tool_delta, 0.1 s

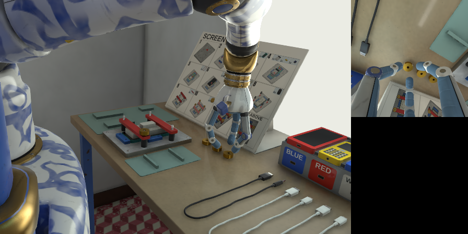R 150 320 699, -1 100 0, -55 0 83, 35, tips 0 -25 147, 22 13 146, -22 13 146. Base. Camera 359, 2 35 94, 100 -6 0

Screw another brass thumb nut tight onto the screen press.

R496498509501499498500i500500500m501501500 B500500500
